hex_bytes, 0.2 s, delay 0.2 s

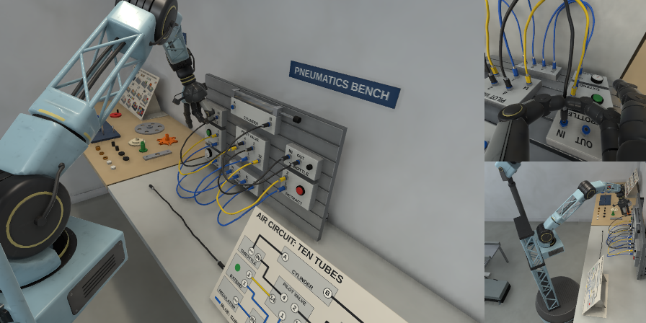R -126 489 1206, 38 92 -3, -62 28 73, 0, tips 0 -12 159, 30 94 176, 0 8 161, -30 95 176. Base. Camera 769, 3 49 87, 100 -5 0

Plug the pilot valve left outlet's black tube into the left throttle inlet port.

7C37FE817800800800FFF800800800800800800800800800800800800800800800
